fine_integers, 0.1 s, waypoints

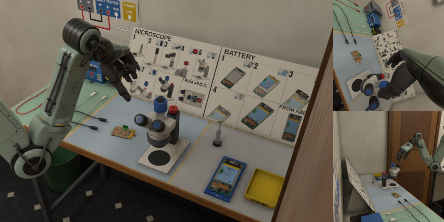R 530 -75 315, 29 -35 -89, 79 62 1, 92, tips 19 0 149, 31 111 150, 8 112 150, -13 49 80. Base. Camera -84 -715 863, 63 50 -59, 63 -77 1
52983,-7473,31510,11856,24300,-2672,9234,1941,-2,14865,3124,11120,14998,819,11165,14973,-1347,4864,7999,0,0,0

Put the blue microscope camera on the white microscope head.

done
